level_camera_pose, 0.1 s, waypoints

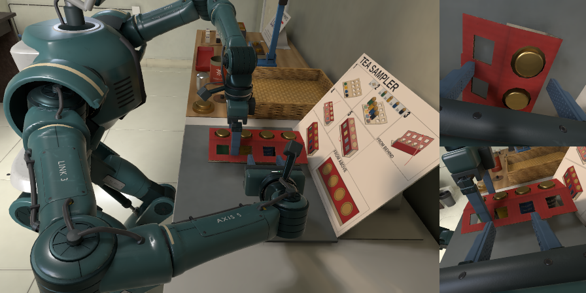R 123 413 515, -1 26 96, 100 0 1, 54. L 60 443 649, 0 100 -2, -1 2 100, 110. Base. Camera 519, 3 59 81, 100 -5 0
R531603379499526596600500501054 L515611412500600498499502600110 B500500500

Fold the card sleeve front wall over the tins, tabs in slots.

R531603379499527596600500502054 L515615414501600500499500600110 B499500500
